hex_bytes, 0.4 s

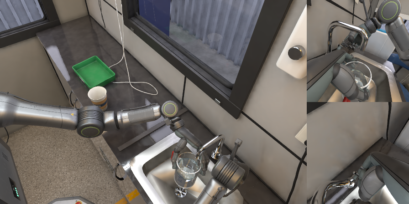R 272 833 406, -18 69 70, 85 47 -24, 0, tips 25 52 96, 21 56 148, 7 52 88, -12 48 79, -26 46 71. L 124 857 380, -17 63 -75, -97 4 25, 92, tips 23 -3 147, 25 -118 150, 3 -108 150, -16 -106 145, -37 -92 131. Camera 907, -1 76 65, 100 2 0

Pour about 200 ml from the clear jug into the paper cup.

72A8365677FF801801FFF8008008008008008008008008008008008008008008007FA7FB7FC7FF80080151B800800800800800800800800800800800800800800800
